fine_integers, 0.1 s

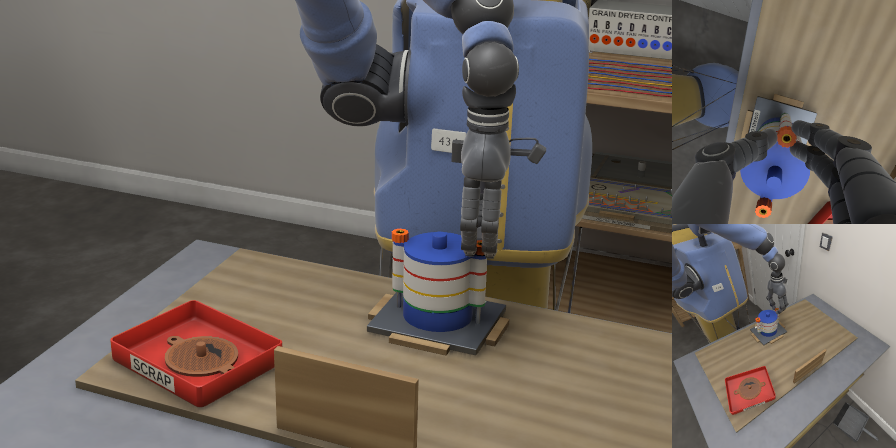R 571 36 171, 0 0 -100, 100 -3 0, 16, tips 0 -20 178, 15 19 179, -15 19 179. Base. Camera 2094 103 874, -90 -17 -41, -18 98 -1
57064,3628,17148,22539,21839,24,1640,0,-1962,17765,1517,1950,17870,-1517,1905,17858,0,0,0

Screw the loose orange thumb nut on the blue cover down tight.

57058,3706,17124,24749,19336,36,140,0,-1268,17406,1517,1504,17671,-1517,1517,17660,3,3,-2
